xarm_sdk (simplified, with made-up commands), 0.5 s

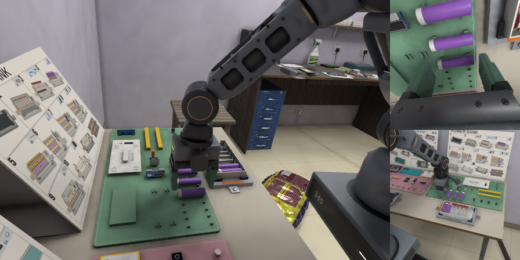R 498 -56 847, 0 0 -100, -99 -15 0, 74. Base. Camera 555 385 1192, -10 -89 -44, -99 7 9
arm.set_servo_cartesian([498.3, -55.8, 847.2, -179.8, 0.0, -81.1])
arm.set_gripper_position(668)
base.move(0.0, 0.0, 0.0)

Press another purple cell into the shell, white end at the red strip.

arm.set_servo_cartesian([499.3, -56.5, 839.2, -179.8, 0.0, -81.1])
base.move(0.1, 0.0, 0.0)
